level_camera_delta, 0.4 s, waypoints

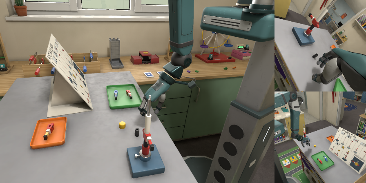R 73 418 606, -5 100 8, -85 0 -53, 33, tips 15 23 125, 24 71 126, 6 71 125. Base. Camera 1282, 2 47 88, 100 -4 0

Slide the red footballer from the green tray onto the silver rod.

R499499500500500500499t500500500i500500500m500500500 B500500436
